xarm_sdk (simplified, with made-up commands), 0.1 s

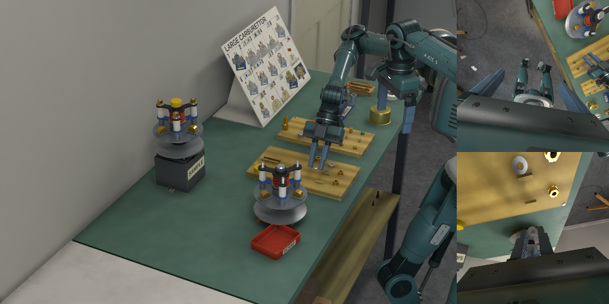R 396 -207 89, 39 42 -82, -73 68 0, 21. L 340 93 393, 0 0 -100, 0 -100 0, 110. Base. Camera 1136 1393 1198, -24 -82 -52, -96 29 -2
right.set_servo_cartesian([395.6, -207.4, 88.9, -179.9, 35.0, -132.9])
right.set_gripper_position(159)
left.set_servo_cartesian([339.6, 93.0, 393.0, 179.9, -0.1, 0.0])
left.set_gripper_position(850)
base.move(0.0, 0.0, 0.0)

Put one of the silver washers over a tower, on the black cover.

right.set_servo_cartesian([418.9, -185.6, 126.5, -179.9, 29.6, -130.4])
right.set_gripper_position(112)
left.set_servo_cartesian([339.9, 93.1, 392.6, 179.9, 0.0, 0.0])
base.move(0.2, 0.1, 0.0)
